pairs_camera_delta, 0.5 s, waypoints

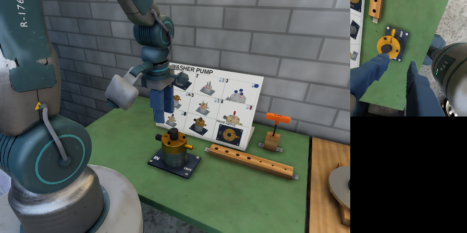R -45 4 683, 2 85 53, -46 48 -75, 42. Base. Camera 601, -2 -85 -52

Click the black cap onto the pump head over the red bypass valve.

position x=+0 y=+0 z=-1 rotation rx=-0.4 ry=-0.1 rz=+0.1 | base forward=+0 left=+0 turn_left=+0.0
